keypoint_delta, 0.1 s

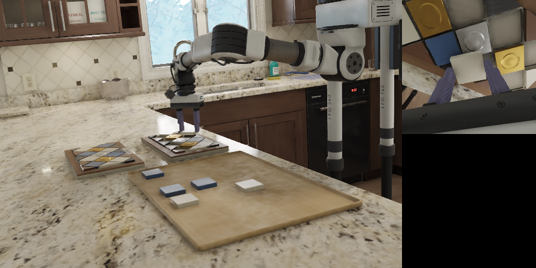R -66 291 1480, 0 100 0, -91 0 43, 49. Base. Camera 348, -2 21 98, 100 9 0

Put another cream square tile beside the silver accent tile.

R490507521497499505505499494
